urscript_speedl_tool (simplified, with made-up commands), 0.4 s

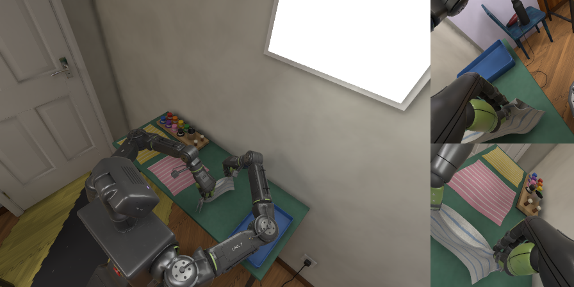R 113 952 703, 1 100 0, -74 1 67, 0, tips 18 46 122, 23 57 127, 4 52 125, -13 47 122, -28 49 109. L -7 952 579, 0 100 0, -75 0 66, 0, tips 18 -45 122, 21 -60 128, 4 -53 124, -13 -48 122, -27 -49 109. Base. Camera 1076, 3 72 69, 100 -5 0

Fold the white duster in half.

right: speedl(in_tool([0.000, 0.000, 0.000, 0.00, 0.00, 0.00]), a=5)
right: rq_move(255)
right: set_thumb([0.000, 0.000, 0.000])
right: set_index([0.000, 0.000, 0.000])
right: set_middle([0.000, 0.000, 0.000])
right: set_ring([0.000, 0.000, 0.000])
right: set_little([0.000, 0.000, 0.000])
left: speedl(in_tool([0.000, 0.000, 0.000, 0.00, 0.00, 0.00]), a=5)
left: rq_move(255)
left: set_thumb([0.000, 0.000, 0.000])
left: set_index([0.000, 0.000, 0.000])
left: set_middle([0.000, 0.000, 0.000])
left: set_ring([0.000, 0.000, 0.000])
left: set_little([0.000, 0.000, 0.000])
set_base([0.000, 0.000, 0.000])
